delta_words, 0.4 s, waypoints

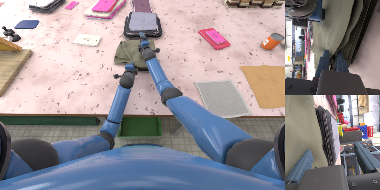R -8 549 774, -25 14 96, -4 -99 14, 93. L -69 597 581, 7 36 93, 2 93 -36, 17. Base. Head 0 60. Camera 650, 0 87 50, 100 0 0

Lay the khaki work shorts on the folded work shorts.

R down 3 tipaway 0 open 1 L left 7 up 2 near 38 tipnear 1 open 1 B500500500
